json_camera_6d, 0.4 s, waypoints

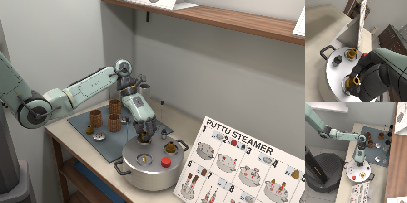R -33 125 1031, -2 87 49, 62 40 -68, 14, tips 19 40 148, 32 73 150, 9 73 149, -14 52 67. Base. Camera 752, 3 -87 -49
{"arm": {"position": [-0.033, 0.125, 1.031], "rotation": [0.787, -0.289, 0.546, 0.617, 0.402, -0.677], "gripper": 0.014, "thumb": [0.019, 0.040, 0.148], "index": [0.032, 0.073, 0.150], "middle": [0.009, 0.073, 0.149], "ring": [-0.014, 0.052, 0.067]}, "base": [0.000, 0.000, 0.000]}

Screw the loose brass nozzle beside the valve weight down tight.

{"arm": {"position": [-0.032, 0.124, 1.032], "rotation": [0.831, -0.246, 0.500, 0.556, 0.422, -0.717], "gripper": 0.000, "thumb": [0.025, 0.063, 0.140], "index": [0.029, 0.059, 0.145], "middle": [0.008, 0.062, 0.145], "ring": [-0.014, 0.052, 0.067]}, "base": [0.000, 0.000, 0.000]}
